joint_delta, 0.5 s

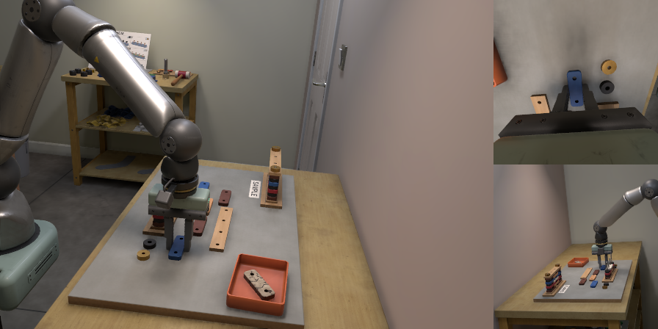R joints 74 20 -35 111 14 53 -114, -60 -443 32, 0 0 -100, 2 100 0, 25. Torso joints 404. Base. Camera -752 -579 501, 93 2 -38, 5 -99 8

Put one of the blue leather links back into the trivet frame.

R485461488464468567528498 B500500500
